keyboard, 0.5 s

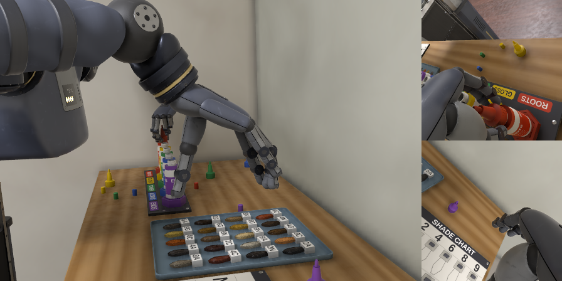R 8 158 555, 0 100 0, 95 0 30, 96, tips 15 -12 123, 21 106 124, 4 106 125, -13 107 122, -28 104 102. L -180 260 1525, 0 100 0, 51 0 86, 28, tips 15 -24 125, 24 -67 125, 7 -67 125, -10 -43 56, -22 -42 51. Base. Camera 395, -1 18 98, 100 5 0

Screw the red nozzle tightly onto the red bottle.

L> d1 r1 s1 q46 z10 thumb 0 2 0 index 1 -5 0 middle 0 -5 0 ring 0 3 9 little 1 3 8
